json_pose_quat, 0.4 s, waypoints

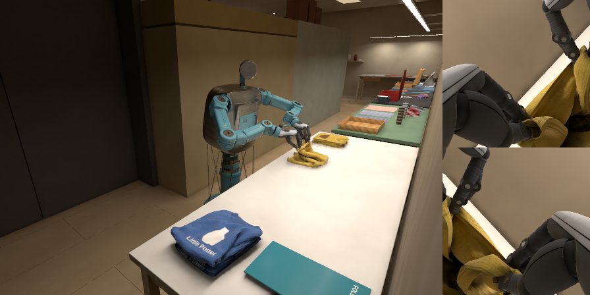R 547 -58 908, 50 23 -83, 76 34 55, 1, tips 15 33 124, 22 48 125, 3 50 126. L 547 69 908, 50 -23 -83, -76 34 -55, 0, tips 14 -38 124, 22 -48 125, 8 -49 125. Base. Camera 1094 -1430 1413, -60 72 -34, 77 63 -1
{"right": {"position": [0.547, -0.058, 0.908], "rotation": [0.155, 0.522, 0.803, 0.242], "gripper": 0.001, "thumb": [0.015, 0.033, 0.124], "index": [0.022, 0.048, 0.125], "middle": [0.003, 0.050, 0.126]}, "left": {"position": [0.547, 0.069, 0.908], "rotation": [0.156, -0.522, 0.803, -0.243], "gripper": 0.000, "thumb": [0.014, -0.038, 0.124], "index": [0.022, -0.048, 0.125], "middle": [0.008, -0.049, 0.125]}, "base": [0.000, 0.000, 0.000]}

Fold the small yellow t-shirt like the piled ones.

{"right": {"position": [0.536, -0.058, 0.887], "rotation": [0.183, 0.513, 0.788, 0.287], "gripper": 0.000, "thumb": [0.019, 0.067, 0.109], "index": [0.018, 0.026, 0.113], "middle": [0.005, 0.037, 0.119]}, "left": {"position": [0.535, 0.069, 0.887], "rotation": [0.186, -0.512, 0.789, -0.283], "thumb": [0.019, -0.071, 0.108], "index": [0.018, -0.026, 0.113], "middle": [0.005, -0.038, 0.119]}}
